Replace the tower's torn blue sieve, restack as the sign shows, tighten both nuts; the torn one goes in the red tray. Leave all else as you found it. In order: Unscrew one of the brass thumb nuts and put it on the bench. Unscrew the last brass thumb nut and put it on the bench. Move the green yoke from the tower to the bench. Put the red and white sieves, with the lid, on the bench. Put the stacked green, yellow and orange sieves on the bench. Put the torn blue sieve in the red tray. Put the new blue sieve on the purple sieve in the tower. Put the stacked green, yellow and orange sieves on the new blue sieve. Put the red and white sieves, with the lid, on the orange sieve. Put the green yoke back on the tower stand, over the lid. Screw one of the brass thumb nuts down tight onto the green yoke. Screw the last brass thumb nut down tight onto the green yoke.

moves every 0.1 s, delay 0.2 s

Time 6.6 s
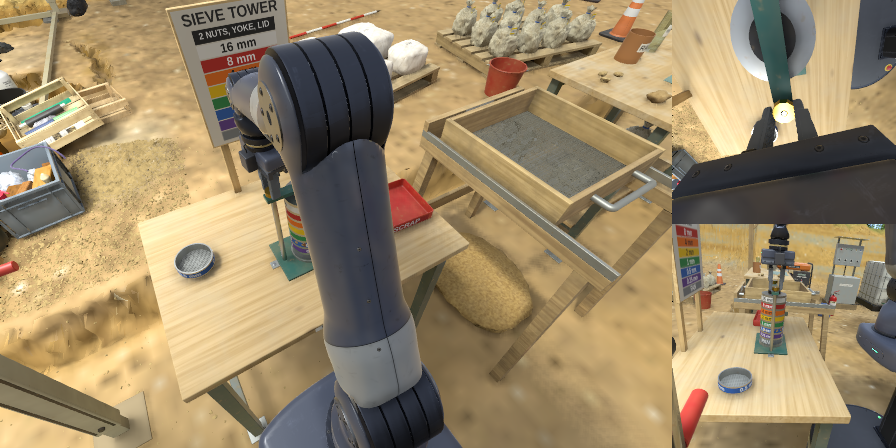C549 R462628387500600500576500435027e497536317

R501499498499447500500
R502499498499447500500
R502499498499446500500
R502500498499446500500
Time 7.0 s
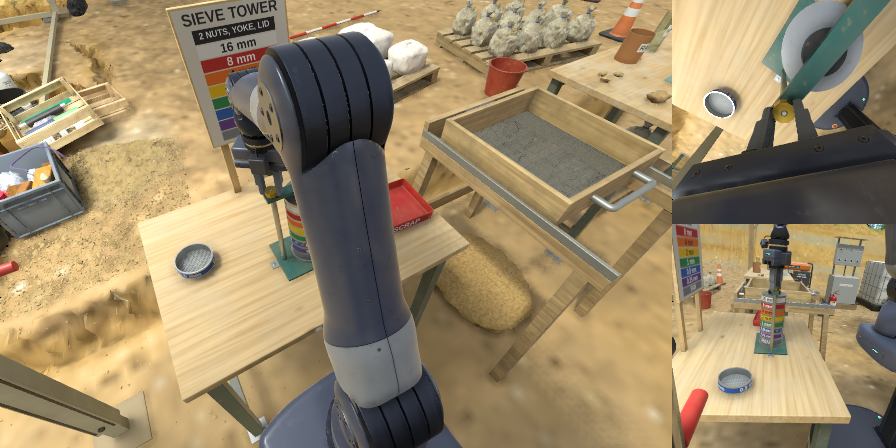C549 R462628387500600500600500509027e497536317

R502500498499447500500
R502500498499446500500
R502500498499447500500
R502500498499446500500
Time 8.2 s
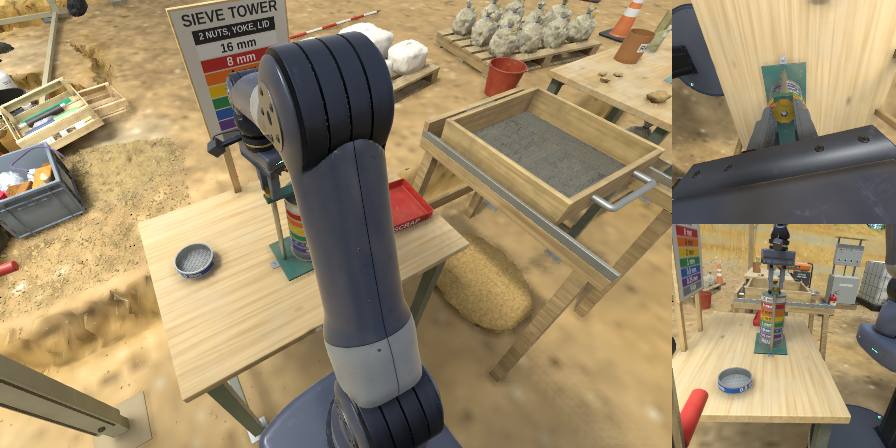C549 R462628387499600500419499559027e497536317

R502500499500447500500
R502500500499451500500
R502500500499469500500
hold
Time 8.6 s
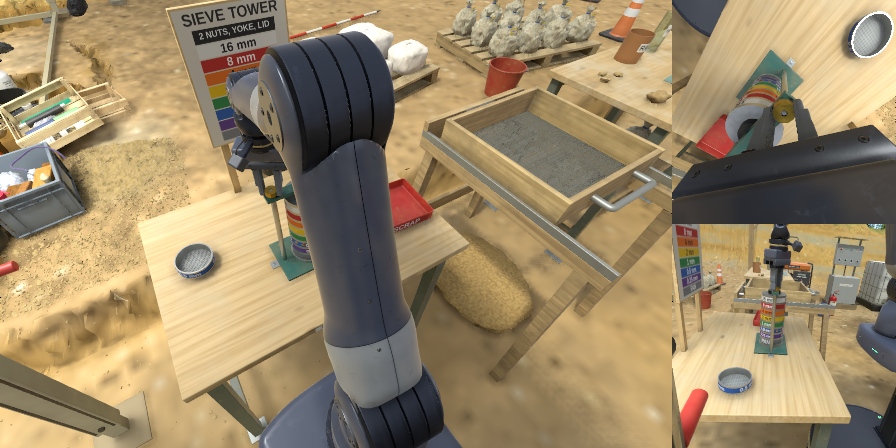C549 R462628387500600500401500484027e497536317

R502500500500498500500
hold
hold
R502500499500507500510
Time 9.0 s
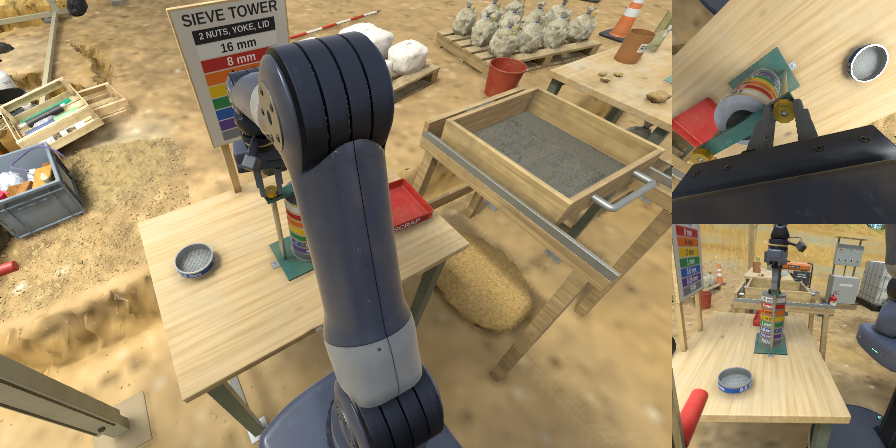C549 R462628387500600500403500475027e497536318

R502500500500515499508
R501500500500531500500
R500500500501546500500
R500499499501554500500
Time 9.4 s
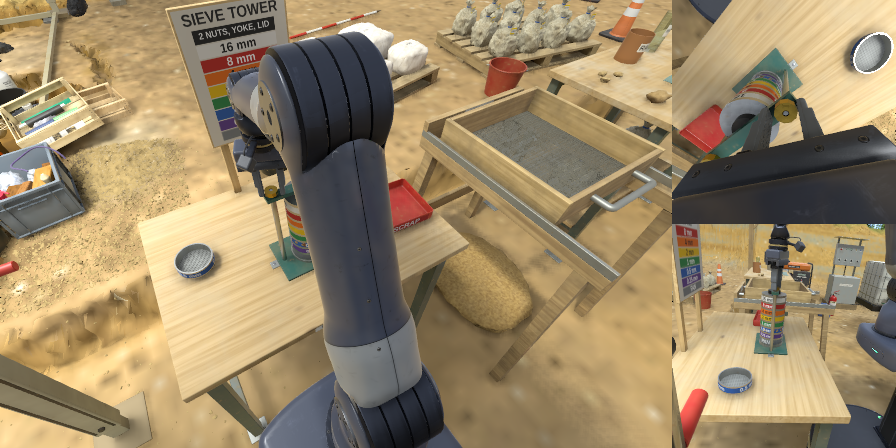C549 R462628387500600500400500499035e497536318

R500499499500555500500
R501499499500556500500
R501499500500554499500
R500499500500554499500
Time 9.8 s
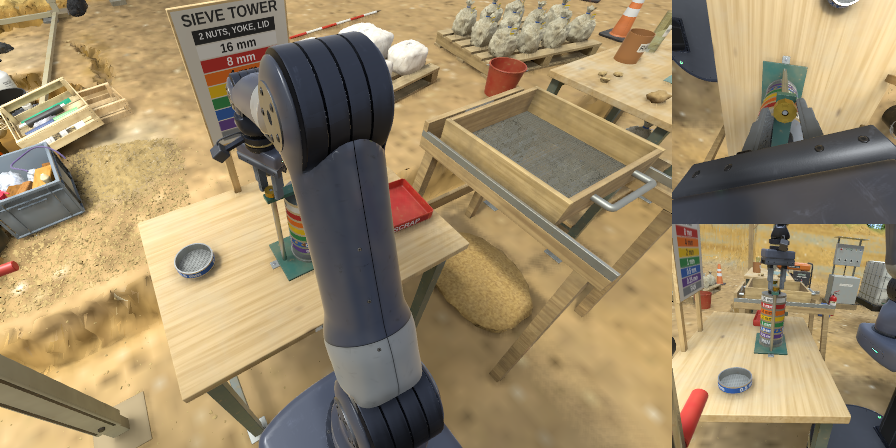C549 R462628387500600500432500573035e497536317

R500500500501554500500
R501500499501554500500
R501499499500554500500
R501499500500555500500
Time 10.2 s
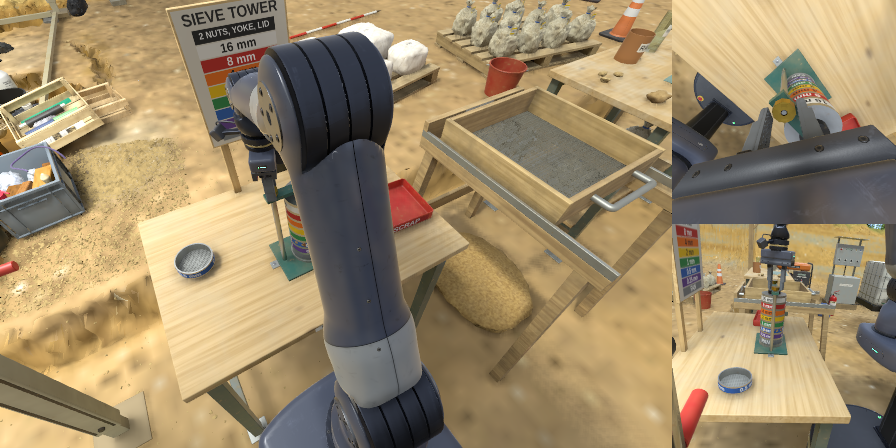C549 R462628387500600500507500600035e497536317

R501500500500555500500
R501500499500554500500
R501499499501554500500
R500499499501554500500
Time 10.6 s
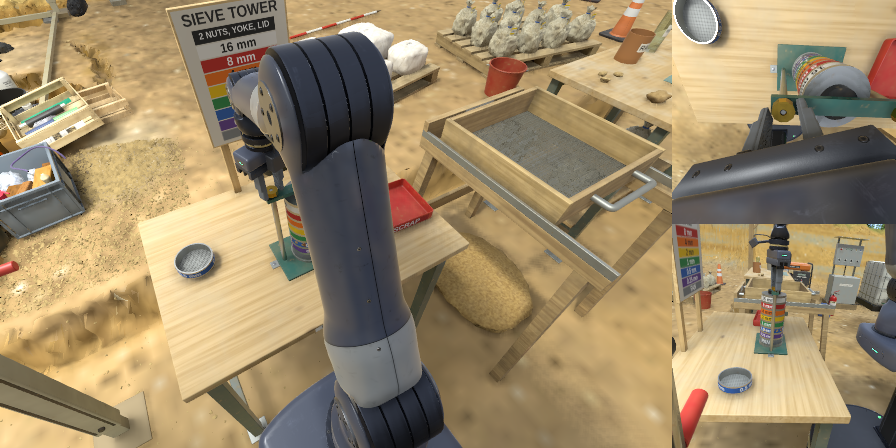C549 R462628387500600500579500561035e497536318

R500499499500555500500
R501500500500554500500
R501500500500555500500
R501500499500554500500
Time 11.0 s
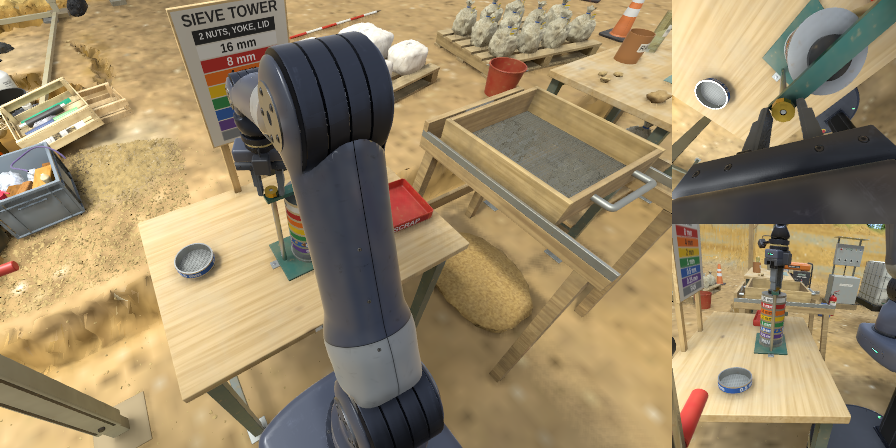C549 R462628387500600500599500483035e497536317

R501499499500554500500
R501499500501555500500
R500499500501555500500
R500500499500554500500
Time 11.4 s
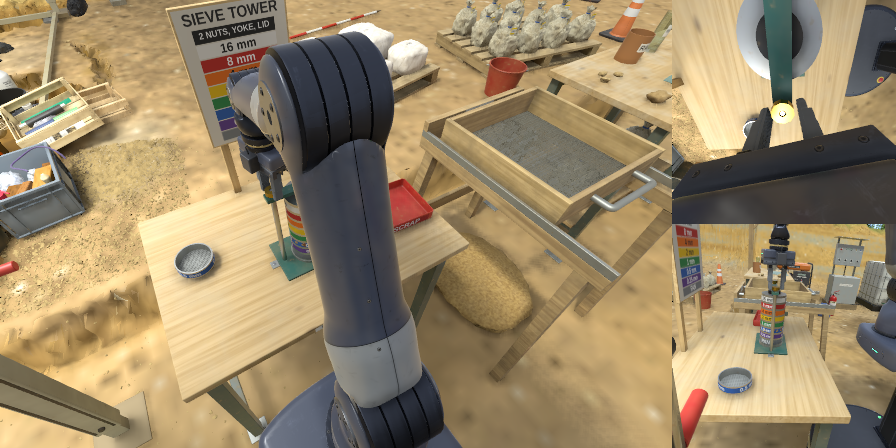C549 R462628387500600500554500416035e497536317

R501499499500555500500
R501499500500554499500
R501499500500549500465
hold
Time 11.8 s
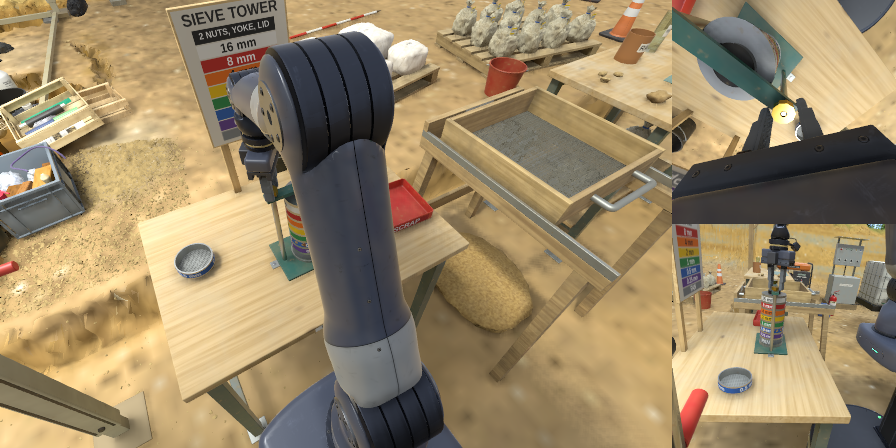C549 R462628387500600500475500403035e497536318

R501500499500498500500
R500500500500471500500
R500500499500453500500
R500500499500446500500
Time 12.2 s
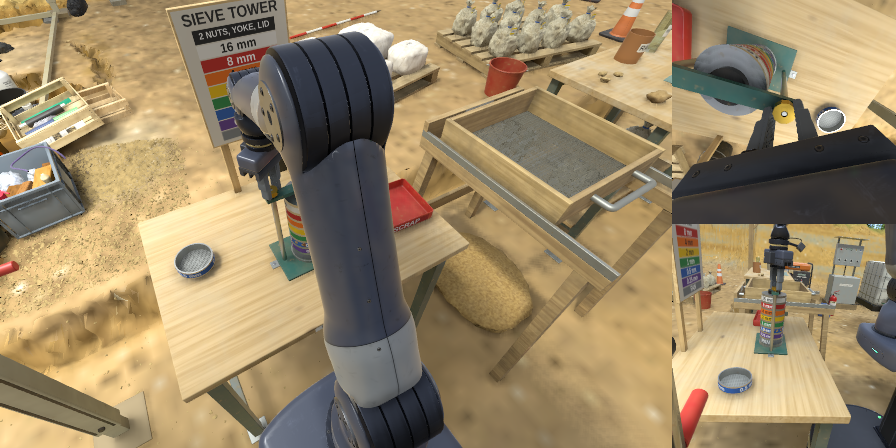C549 R462628387500600500471500404027e497536318

R500500499500445500500
R500500499500444500500
R500500498499445500500
R501500498499446500500
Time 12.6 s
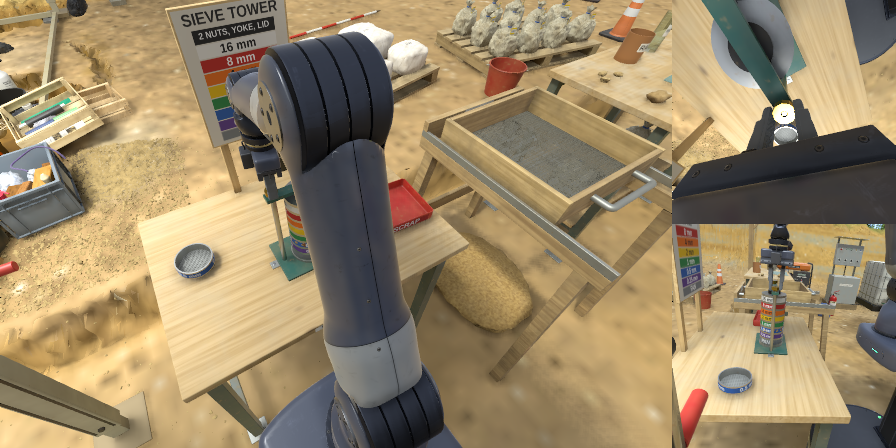C549 R462628387500600500551500414027e497536317

R501500498499446500500
R501500498499445500500
R501500497499445500500
R501500497499446500500
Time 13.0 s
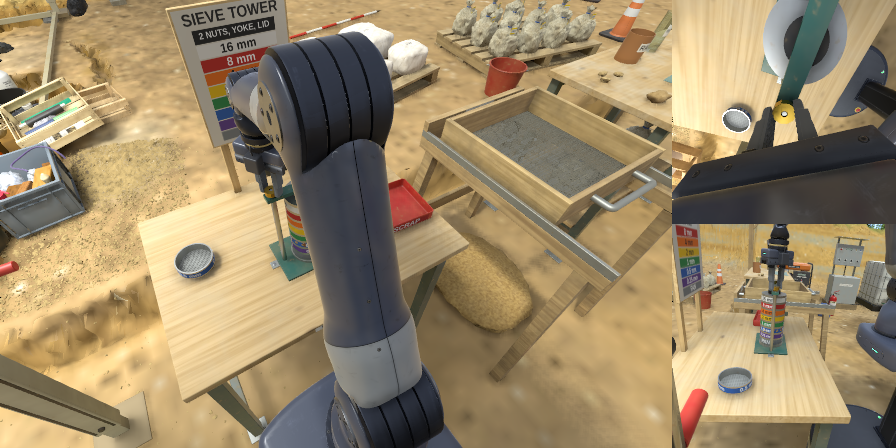C549 R462628388500600501598500479027e497536317

R502500497499445500500
R502500497498445500500
R502500497498445499500
R503500498499446499500
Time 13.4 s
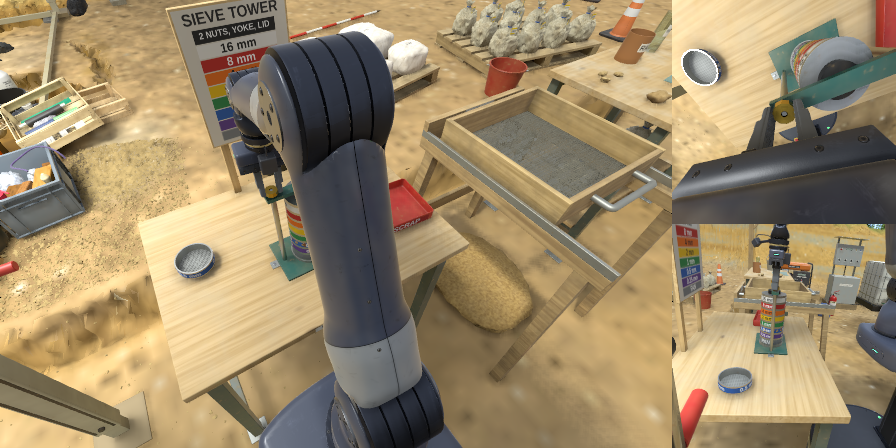C549 R462628387500600501581500559027e497536317

R503500498499445500500
R503500498499446500500
R503500498499446500500
R503500498499445500500
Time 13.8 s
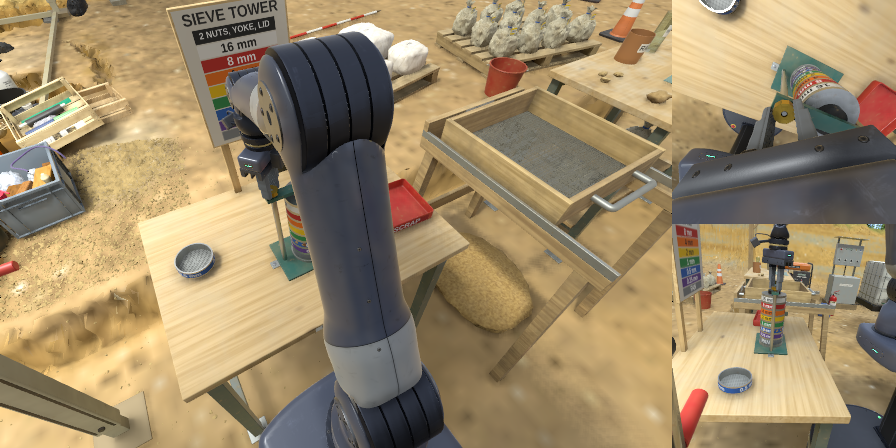C549 R462628387500600500513500599027e497536317

R503500499499445500500
R503500499499445499500
R503501499500446499500
R503501500500445500500
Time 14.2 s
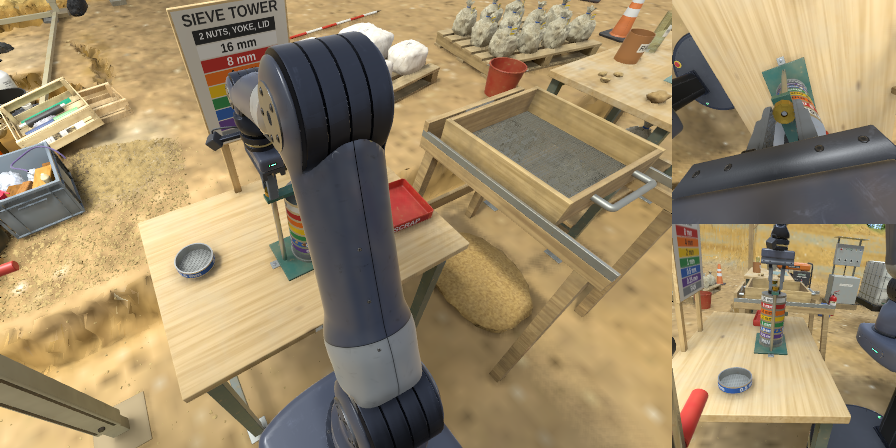C549 R462628387500600500435500576027e497536317

R503501500499445500500
R502501500499446500500
R502501500500449500500
R502501500500468500500
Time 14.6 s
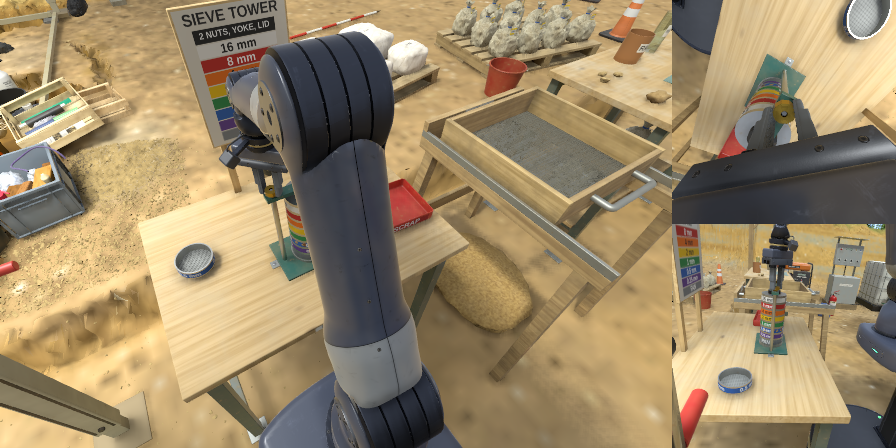C549 R462628387500600500400500504027e497536318

R502501500500489500500
hold
R502501500500500500500
hold
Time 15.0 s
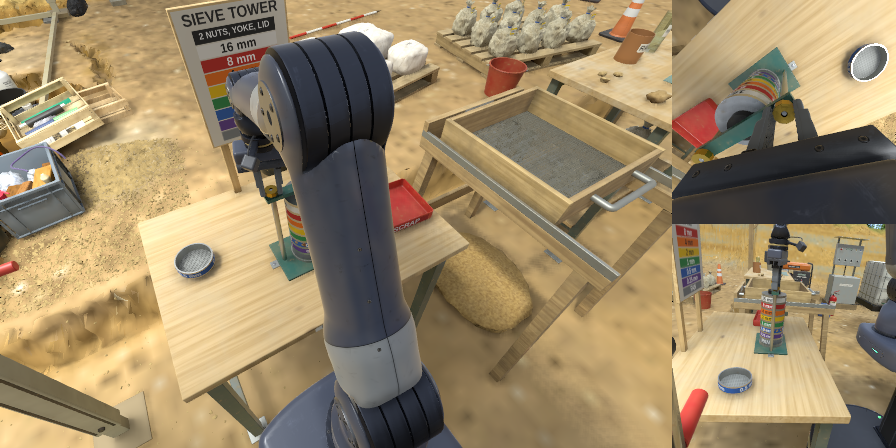C549 R462628387500600500403500475027e497536317

R501501500500501500510
R501501500500506500508
R501500500500515500500
R501499500500531500500
R501499500500547499500
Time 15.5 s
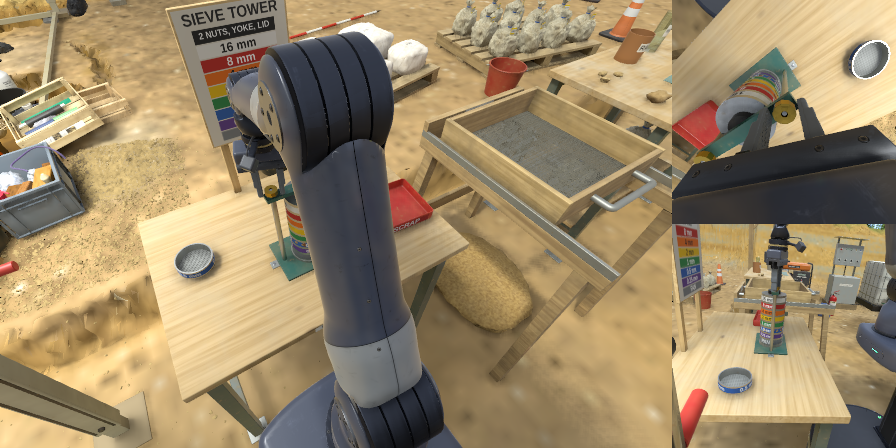C549 R462628387500600500401500485035e497536317

R501500499501553499500
R501500499501554500500
R501499499500556500500
R501499500500555500500
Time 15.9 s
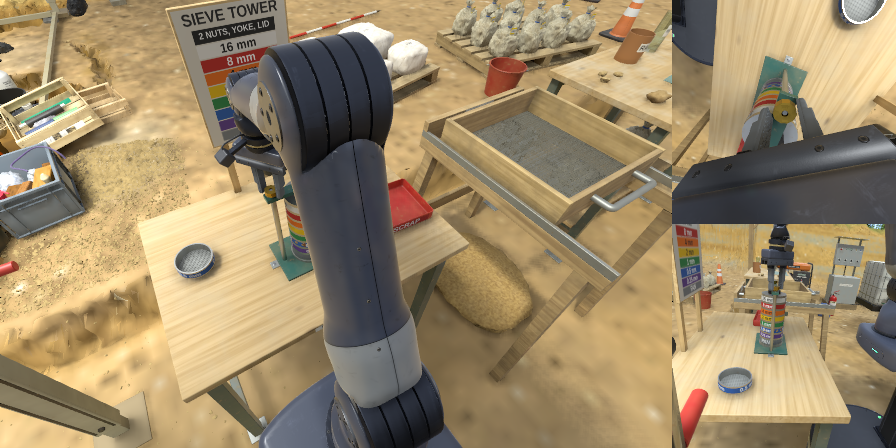C549 R462628387500600500418500557035e497536317

R500500500501554500500
R500499499501555500500
R501499499500555500500
R501500500500554500500
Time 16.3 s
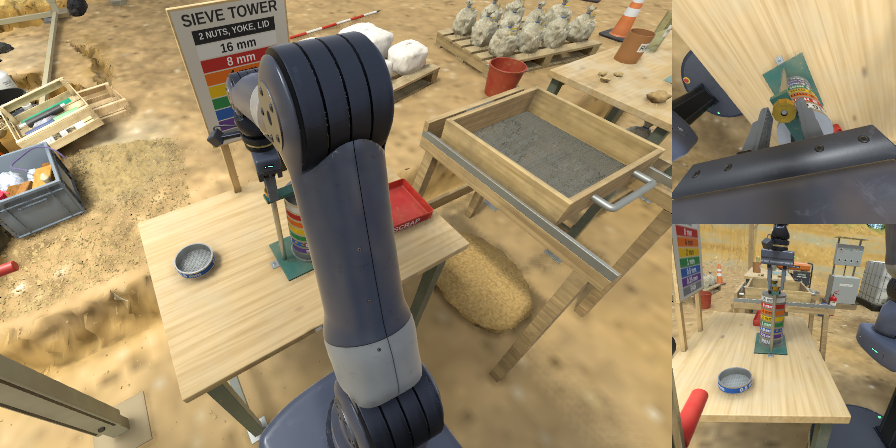C549 R462628387500600500488500599035e497536317

R501500500500555500500
R501499499500554500500
R501499499500554500500
R500500499500554500500
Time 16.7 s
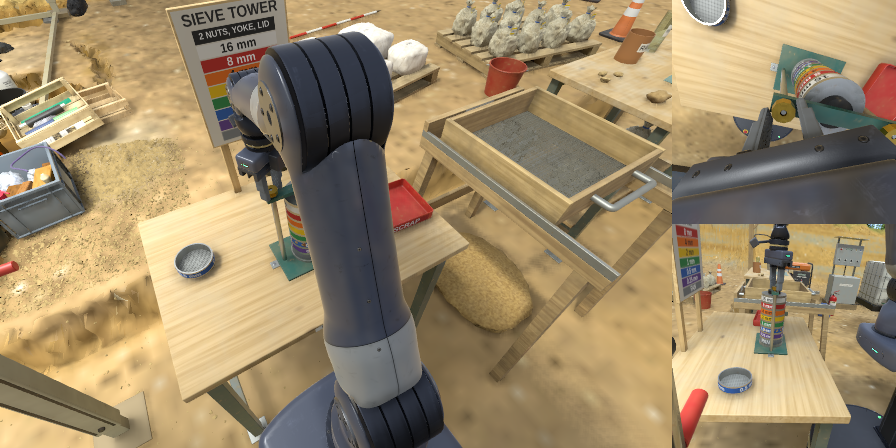C549 R462628387500600500565500576035e497536317

R500500500500556500500
R501499500500556500500
R501499499500555500500
R501499499501554499500
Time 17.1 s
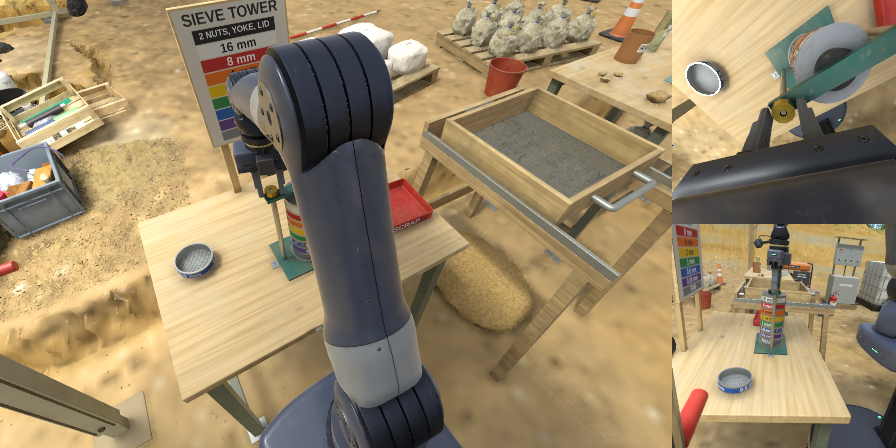C549 R462628387500600500600500503035e497536318

R500500500501555499500
R500500500500555500500
R501499499500554500500
R501499499501554500500
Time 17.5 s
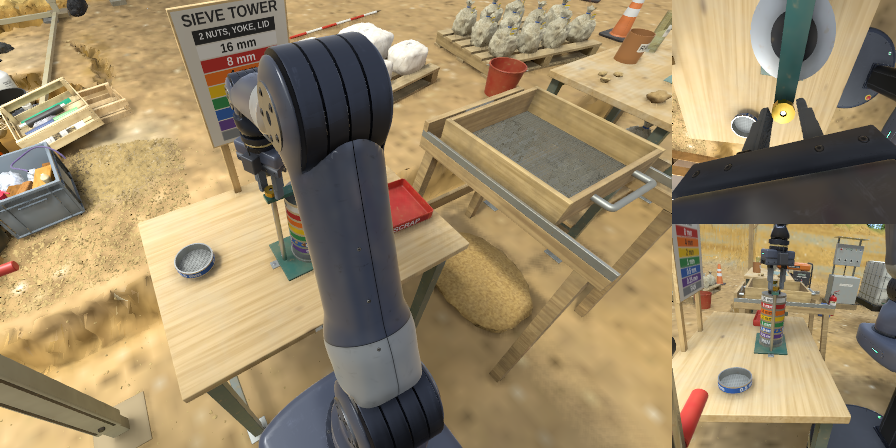C549 R462628387500600500570500429035e497536318

R501499500501555500500
R501500500500554500500
R501500499500555500500
R500499499501550500465
